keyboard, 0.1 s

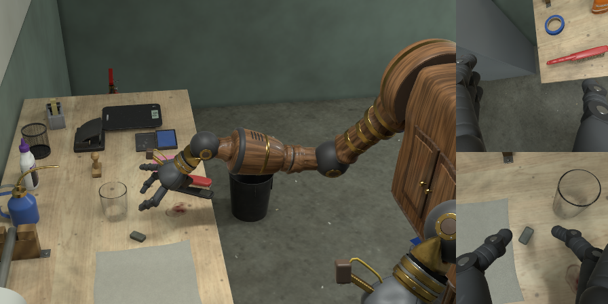R -210 968 1202, -70 71 -2, -7 -4 100, 50, tips 0 -35 145, 23 103 129, 0 33 147, -23 103 129. L 147 629 430, -57 76 -32, 0 39 92, 126, tips 0 76 145, 23 -74 147, 0 -74 147, -23 -74 147. Camera 1105, 1 56 83, 100 -2 0

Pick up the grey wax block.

-
